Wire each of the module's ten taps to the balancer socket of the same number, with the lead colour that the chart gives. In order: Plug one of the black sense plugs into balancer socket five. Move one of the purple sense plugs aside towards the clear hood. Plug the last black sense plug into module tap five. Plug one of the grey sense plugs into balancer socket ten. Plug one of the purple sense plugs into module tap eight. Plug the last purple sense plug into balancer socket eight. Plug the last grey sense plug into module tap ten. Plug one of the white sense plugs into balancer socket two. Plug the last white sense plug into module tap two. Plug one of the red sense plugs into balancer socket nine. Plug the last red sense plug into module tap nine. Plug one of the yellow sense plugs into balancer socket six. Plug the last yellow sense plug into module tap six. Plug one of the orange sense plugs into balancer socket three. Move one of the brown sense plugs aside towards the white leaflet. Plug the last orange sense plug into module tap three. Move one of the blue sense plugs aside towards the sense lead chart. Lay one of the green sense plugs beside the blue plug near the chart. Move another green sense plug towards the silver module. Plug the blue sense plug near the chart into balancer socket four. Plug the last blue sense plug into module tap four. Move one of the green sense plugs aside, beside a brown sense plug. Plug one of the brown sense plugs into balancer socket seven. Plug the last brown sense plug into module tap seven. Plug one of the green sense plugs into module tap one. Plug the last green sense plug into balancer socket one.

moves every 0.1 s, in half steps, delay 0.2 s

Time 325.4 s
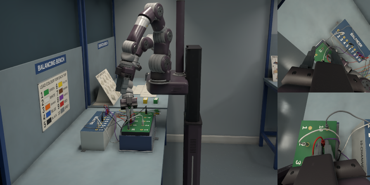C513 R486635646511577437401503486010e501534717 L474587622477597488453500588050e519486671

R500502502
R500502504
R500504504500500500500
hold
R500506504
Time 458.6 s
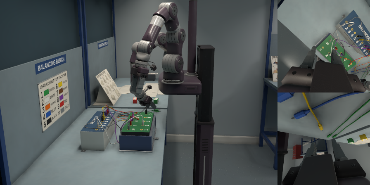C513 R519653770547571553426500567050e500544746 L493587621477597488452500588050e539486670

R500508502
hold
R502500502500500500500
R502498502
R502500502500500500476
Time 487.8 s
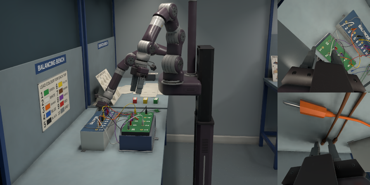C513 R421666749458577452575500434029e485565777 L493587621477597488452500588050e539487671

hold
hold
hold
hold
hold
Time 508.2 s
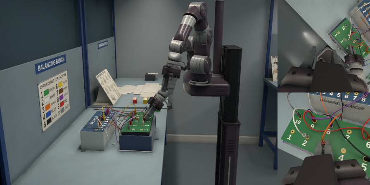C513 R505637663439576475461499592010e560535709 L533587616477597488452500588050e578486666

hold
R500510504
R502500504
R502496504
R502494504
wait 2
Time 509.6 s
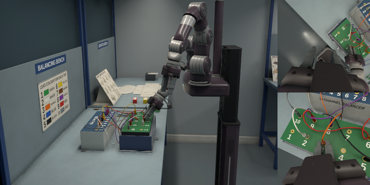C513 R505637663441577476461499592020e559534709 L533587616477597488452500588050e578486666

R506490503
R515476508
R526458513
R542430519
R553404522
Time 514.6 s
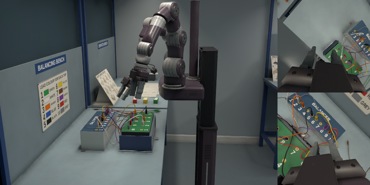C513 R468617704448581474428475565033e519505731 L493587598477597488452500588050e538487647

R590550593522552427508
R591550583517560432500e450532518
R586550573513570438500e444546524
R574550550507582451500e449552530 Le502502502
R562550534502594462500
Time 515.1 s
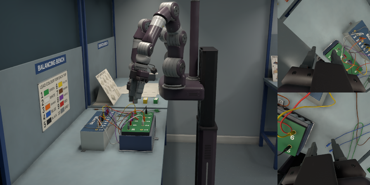C513 R489632729499600499453500588047e509508737 L493587598477597488452500588050e538487647

R553552522499600468500
R544552519497600472503
R534556518497592476500
R528558517498582480500
R518550514497554488500
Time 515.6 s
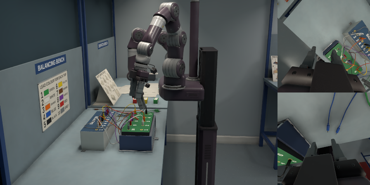C513 R504645739530594485534504594047e498523748 L493587598477597488452500588050e539487648

R509538509498528496500
R504520504
R502506502
hold
hold
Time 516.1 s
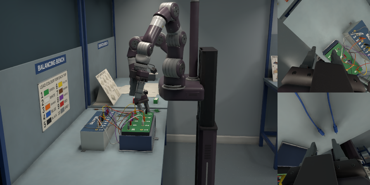C513 R508657742530591470571500571050e494536759 L493587598477597488452500588050e539487648

R502498500500500500500
hold
R500504502500500500479
R498510502
R494522503500502500500
R494534503500506500500
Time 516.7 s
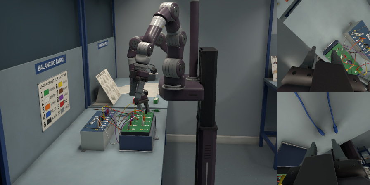C513 R508657742530591470571500571036e494536759 L493587598477597488452500588050e539487648

R494540503500506500500
R496532500
R500522500
R502512502
R502506502
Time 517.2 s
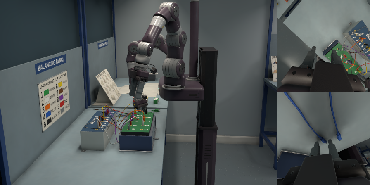C513 R507665742529590469573500569029e492544760 L493587598477597488452500588050e539487648

hold
hold
R500498500500500500471
hold
hold
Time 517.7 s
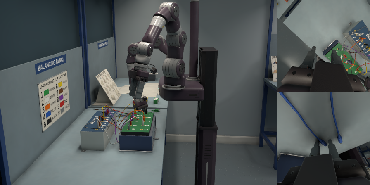C513 R507667742529591469573500569029e492546760 L493587598477597488452500588050e539487648

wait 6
R502498500
hold
R502500500
R502500500
R502498500
R500488502500504500500
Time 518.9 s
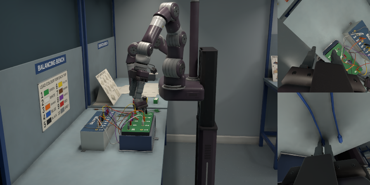C513 R507667742529591469573500569010e492546760 L493587598477597488452500588050e539487648

R496476504500508500500
R491454507500516500500
R481436508500524500500
R471424511500528500500
R457422515500530500500
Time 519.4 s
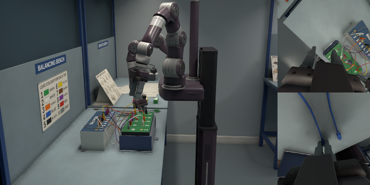C513 R506664742528591468575500566010e493541761 L493587598477597488452500588050e539487648

R445428516500532498500
R431438517500532498500
R424448520500532498500
R418454521500532500500
R416456521500534500500
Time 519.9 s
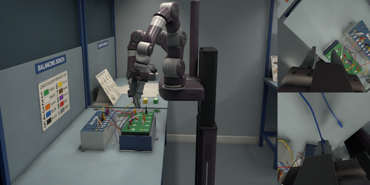C513 R493644746517591462591500541010e498524765 L493587598477597488452500588050e539487648

R416458521500534500500
R416460523500532502500
R414466527500532502500
R413474532500532502500
R414480538500532502500
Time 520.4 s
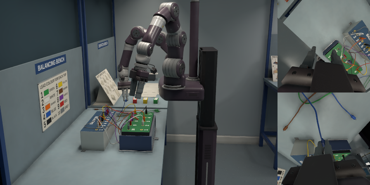C513 R471633751506591459599499513010e498518768 L493587598477597488452500588050e539487648

R414488543500532502500
R417496547500534502500
R417502549500534502500
R419506551500532502500
R419512551500532502500
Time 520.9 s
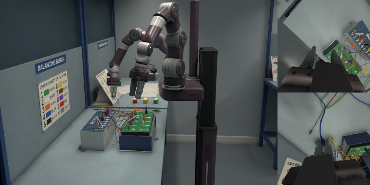C513 R451628760495591458599499487010e494522772 L493587598477597488452500588050e539487648

R421516553502534502500
R423524553502534502500
R427532552502532502500
R429540552500532502500
R433546549500534504500
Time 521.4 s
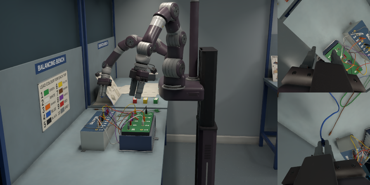C513 R428632774483591462590499456010e488535778 L493587598477597488452500588050e539487648

R434556539502534504500
R436562521502534504500
R443566494502534502500
R450566467502534502500
R462562446502532502500
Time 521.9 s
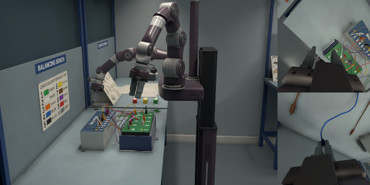C513 R411643785473591468575499434010e483559781 L493587598477597488452500588050e539487648

R473556433502532504500
R484546423502534504500
R491540418500532502500
R495532420500530500500
R500530430500526500500
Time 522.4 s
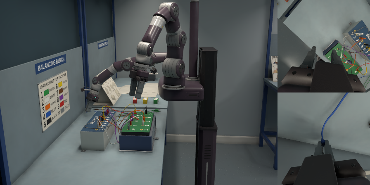C513 R400660772464591479550500413010e480572770 L493587598477597487452500588050e539487648

R503522449502520502500
R503516470500512502512
R502506486500506500500
hold
R502500500
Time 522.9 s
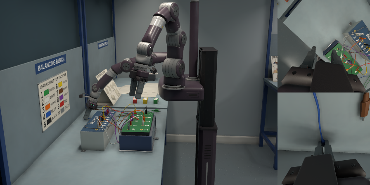C513 R400667756460591487531500405019e478573759 L493587598477597488452500588050e539487648

hold
R502492500
R502480500500500500528
R502460500
R502448500
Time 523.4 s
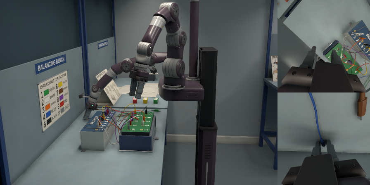C513 R400666755460591488530500405022e478573759 L493587598477597488452500588050e539487648

R502452502
R502468502
R502482502
hold
hold
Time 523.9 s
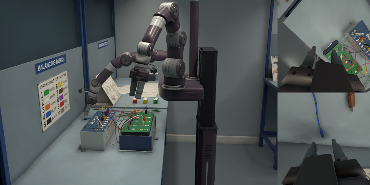C513 R400657755460591488530500405050e478562759 L493587598477597488452500588050e539487648

hold
R517498508502494500500
R538496520506488497500
R569492539513474493500
R594492554521460486500
R614492564524444481500
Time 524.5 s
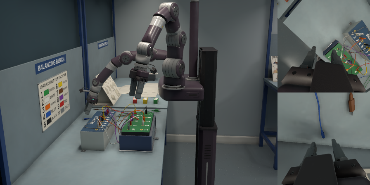C513 R403656757461591488534502406050e478558760 L492587598477597488452500588050e539487648

R622494569524432477500
R624494569521422474500
R624494565519418470500
R623494559515416468500
R624494553509416467500
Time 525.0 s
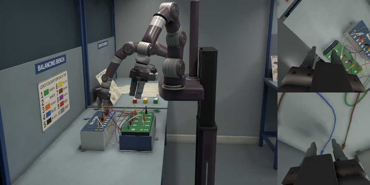C513 R430655773481598492576510436050e483544769 L493587598477597488452500588050e539487648

R624496549503414468500
R626494545497412468500
R627494539490412467500
R626494535486414465500
R628494530480416466500
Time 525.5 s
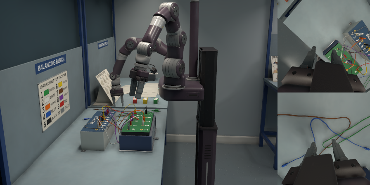C513 R458654785508600496600491499050e488537777 L493587598477597488452500588050e539487648

R630494526474418467500
R631492522470420467500
R635492520466424467500
R637492517463430470500
R641494517461438470500
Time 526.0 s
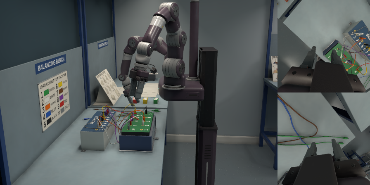C513 R494653794541591498561475575050e493536784 L493587598477597488452500588050e538487648

R636498515461454474500
R622506513466472480500
R581518509479486488500
R543526505
R514520502
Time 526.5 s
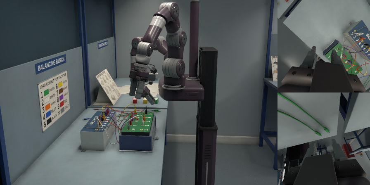C513 R527652798562579493516497599050e500539796 L493587598477597488452500588050e538487648

R504508500500500498500
hold
R502498500
R502500502502500500479
R500506504
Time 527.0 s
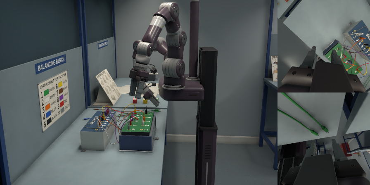C513 R533656799564576491513500599050e502544799 L493587598477597488452500588050e539487648

R499514508
R497528512
R498540514500498502500
R499538510
R501528506
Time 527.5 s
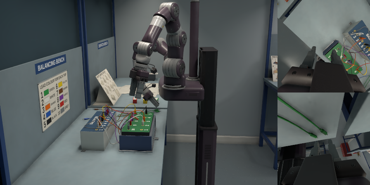C513 R532660801564576492513500599029e501547800 L493587598477597488452500588050e539487648

R500518502
R500510500
hold
hold
R502498500500500500471
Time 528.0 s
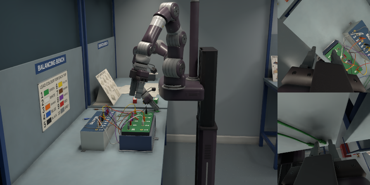C513 R532667802564576492513500599029e501554801 L493587598477597487452500588050e539487648

hold
hold
hold
hold
hold
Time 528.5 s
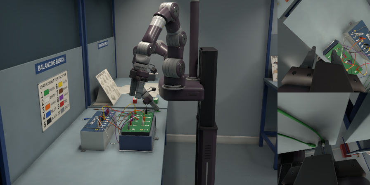C513 R532667802564576492513500599010e501554801 L493587598477597487452500588050e539487648

R498490498500494500500
R494478499500486500500
R488456499500476500500
R482438498500468500500
R474426497500462500500
R465422496500458500500
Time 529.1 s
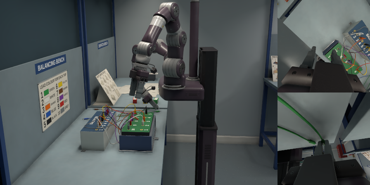C513 R531664802564577496506500600010e500549798 L493587598477597487452500588050e539487648

R455426493500456498500e479430438 Le500498500
R445432490500456498500
R438438487500456498500
R434442485500456500500
R432444483500456500500
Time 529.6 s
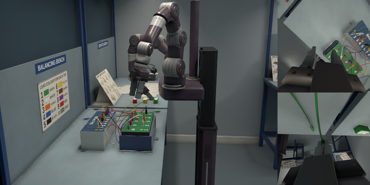C513 R520644801560577522466499594010e495531783 L493587598477597487452500588050e538487648

R428446482500456498500
R425452480500456498500
R421458478500456500500
R417464479498456500500
R415470477498456500500
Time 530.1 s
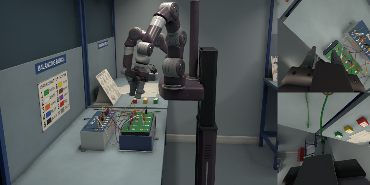C513 R501630796547576544432500573010e494520766 L493587598477597487452500588050e538487648

R415478475500456500500
R413482473500456502500
R412486471500454502500
R412490471500454500500
R412494469500456500500
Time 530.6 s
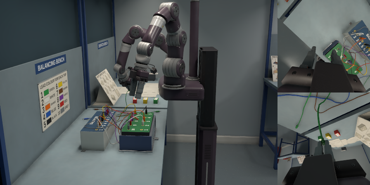C513 R479622789527577559409500541010e494516754 L493587598477597487452500588050e538487648

R412498469498456502500
R412506467498454502500
R414512465498454502500
R415520461500454502500
R419526460500454502500
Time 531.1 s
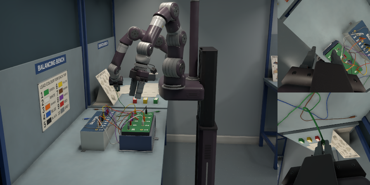C513 R456621781502577564400500502010e492519747 L493587598477597488452500588050e538487647

R421530460498454502500
R421534460498456502500
R423536460498456500500
R425540460498454500500
R425542462498454502500
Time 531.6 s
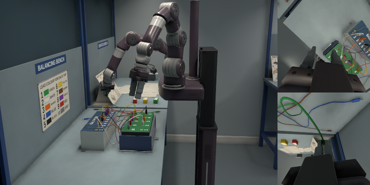C513 R434628770477577560407500463010e487528741 L493587598477597488452500588050e538487648

R427546462498454502500
R431550461498454502500
R433554461498454502500
R438558462496454502500
R440560464496454502500
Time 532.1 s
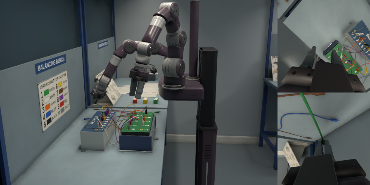C513 R414640759456577546429501430010e482541740 L493587598477597488452500588050e539487648

R444564464498454500500
R450566463498454500500
R462566466498456502500
R475564471498462502500
R488550481498472502500
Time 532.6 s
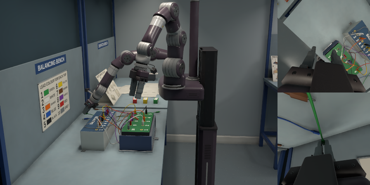C513 R399656749442577525462501408010e479559741 L493587598477597488452500588050e539487648

R495532490498482502512
R500514498
R502506500498498500500
hold
R502502502
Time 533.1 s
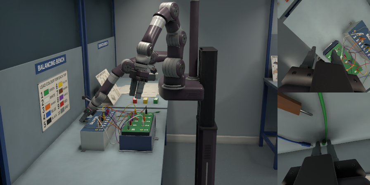C513 R395666744437576511483500401022e479572743 L493587598477597488452500588050e539487648

R502494502
R502482502500500500528
R502462502
R504448502
R504452502
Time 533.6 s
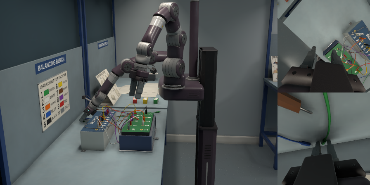C513 R395665744437577511483500401027e479570743 L492588598477597488452500588050e538487647

R504466502
hold
R502494502
hold
hold
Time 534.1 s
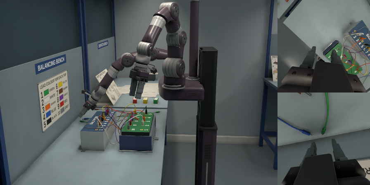C513 R395656744437577511483500401050e479561743 L493587598477597488452500588050e539487648

hold
hold
hold
R504498504
hold
R502496502
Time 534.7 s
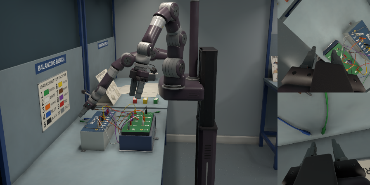C513 R395656744437577511483500401050e479561743 L493587598477597488452500588050e539487648

hold
hold
R513498511498504500500
R525496523496510498500
R548494549492524497500
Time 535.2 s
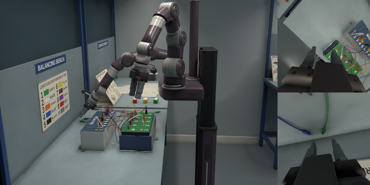C513 R395656744437577511483500401050e479561743 L493587598477597488452500588050e539487648

R570492575490540497500
R587490595487554495500
R594490605485564496500
R598492608485570494500e506452536 Le498500500
R602494604485574494500
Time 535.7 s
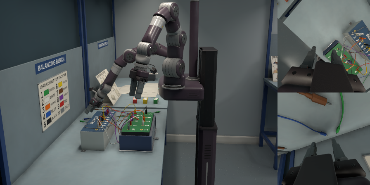C513 R408654758442579521458493409050e484554748 L493587598477597488452500588050e539487648

R605494597487576493500
R612494588489578493500
R619494580491578493500
R626496569493578491500
R633496558497578490500
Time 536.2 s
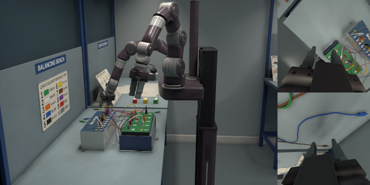C513 R433653783466585540412486454050e487543758 L492587598477597488452500588050e538487647

R636496546499578490500
R640498531499578490500
R643498521501576488500
R648498508502574486500
R648498496504572485500
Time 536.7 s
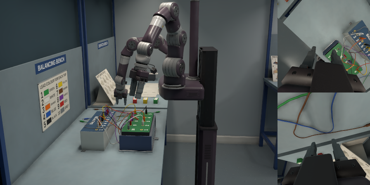C513 R466652797502588547403491521050e490537765 L493587598477597488452500588050e538487647

R647496486506568485500
R647496478506566483500
R646496472508566483500
R644498470508566483500
R634502471506562485500
